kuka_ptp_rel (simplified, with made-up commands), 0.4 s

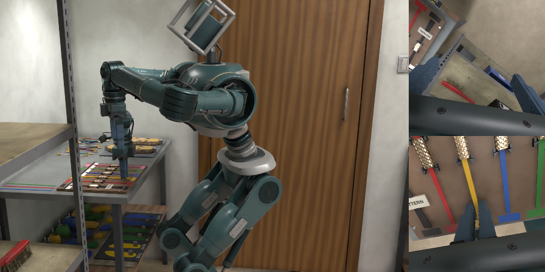R joints 99 24 -120 117 -94 63 -61, 350 -72 28, 0 0 -100, -46 -89 0, 7. L joints 101 44 -84 113 -77 100 -110, 401 162 231, 0 0 -100, 0 100 0, 110. Torso joints 266. Base. Camera 582 1465 582, -33 -91 -26, -94 34 0

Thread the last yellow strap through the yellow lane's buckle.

R: PTP_REL {A1 -0.01, A2 0.04, A3 0.01, A4 -0.08, A5 0.04, A6 0.01, A7 -0.10}
R: GRIP(16.9)
